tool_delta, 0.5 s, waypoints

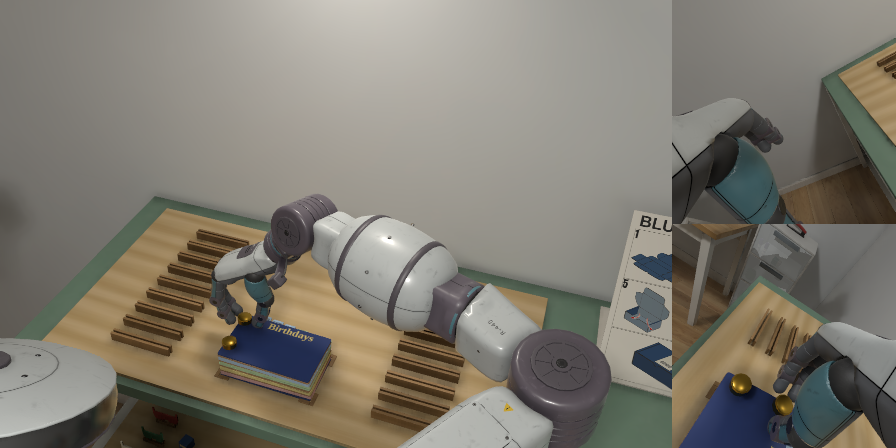R -154 900 917, 1 100 0, -91 1 40, 27, tips 21 34 153, 34 82 154, 9 82 154. L -708 742 991, 0 100 0, -21 0 -98, 119, tips 21 13 152, 30 -130 154, 6 -130 154. Base. Camera 985, 0 61 80, 100 -1 0

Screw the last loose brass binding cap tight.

R500501500500500390499t500500500i500500500m500500500 L499500500 B500500500
